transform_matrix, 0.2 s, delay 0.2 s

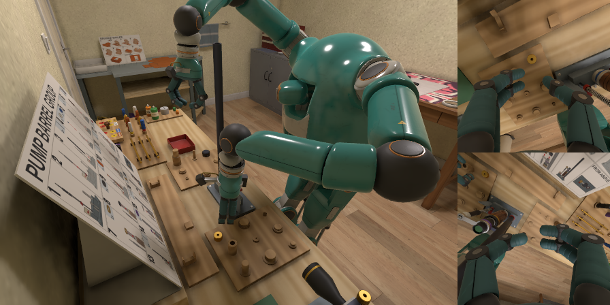R 506 15 330, 11 2 -99, 76 -64 7, 17, tips 0 -18 129, 12 17 131, -12 17 131. L 447 268 120, 10 -8 -99, -20 -98 5, 28, tips 0 23 146, 12 -22 146, -12 -23 146. Base. Camera 542 733 617, -19 -82 -54, -97 23 -1
right matrix: 0.634 0.765 0.114 0.506 0.768 -0.640 0.022 0.015 0.090 0.074 -0.993 0.330; gripper: 0.017; thumb: 0.000 -0.018 0.129; index: 0.012 0.017 0.131; middle: -0.012 0.017 0.131
left matrix: 0.975 -0.199 0.104 0.447 -0.191 -0.979 -0.076 0.268 0.117 0.054 -0.992 0.120; gripper: 0.028; thumb: 0.000 0.023 0.146; index: 0.012 -0.022 0.146; middle: -0.012 -0.023 0.146
base: 0.000 0.000 0.000

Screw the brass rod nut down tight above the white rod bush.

right matrix: 0.770 0.608 0.196 0.500 0.594 -0.794 0.128 -0.074 0.234 0.018 -0.972 0.333; gripper: 0.018; index: 0.012 0.016 0.131
left matrix: 0.968 -0.252 0.004 0.469 -0.252 -0.968 -0.006 0.258 0.005 0.005 -1.000 0.060; gripper: 0.029; thumb: 0.000 0.023 0.145
